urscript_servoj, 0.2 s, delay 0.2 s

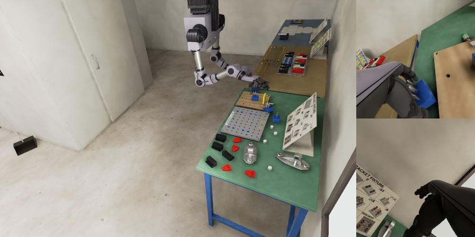R joints 0 0 120 -14 -52 5, 535 -313 405, 51 -19 -84, 85 -7 53, 96, tips 15 -12 123, 26 105 124, 5 106 125, -16 106 122, -40 102 103. L joints -12 6 74 -26 -33 51, 365 361 38, 0 0 -100, -87 -50 0, 69, tips 15 -5 124, 24 -89 126, 5 -89 125, -11 -40 66, -27 -37 60. Torso joints 767. Base. Camera 759 -1589 1152, -47 65 -60, 86 50 -13
servoj([0.0002, -0.0005, 2.0962, -0.2483, -0.9076, 0.0938]) # right
rq_move(0) # right
set_thumb([0.015, -0.012, 0.123]) # right
set_index([0.026, 0.105, 0.124]) # right
set_middle([0.005, 0.106, 0.125]) # right
set_ring([-0.016, 0.106, 0.122]) # right
set_little([-0.040, 0.102, 0.103]) # right
servoj([-0.2153, 0.0981, 1.2923, -0.4472, -0.5680, 0.8907]) # left
rq_move(72) # left
set_thumb([0.015, -0.005, 0.124]) # left
set_index([0.024, -0.089, 0.126]) # left
set_middle([0.005, -0.089, 0.125]) # left
set_ring([-0.011, -0.040, 0.066]) # left
set_little([-0.027, -0.037, 0.060]) # left
set_torso([0.767])
set_base([0.000, 0.000, 0.0000])

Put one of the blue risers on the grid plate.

servoj([-0.0001, -0.0001, 2.0963, -0.2473, -0.9078, 0.0940]) # right
servoj([-0.1892, 0.0943, 1.1924, -0.5086, -0.5000, 0.9575]) # left
set_thumb([0.015, -0.004, 0.124]) # left
set_middle([0.005, -0.088, 0.125]) # left
set_ring([-0.011, -0.041, 0.066]) # left
set_little([-0.027, -0.038, 0.060]) # left
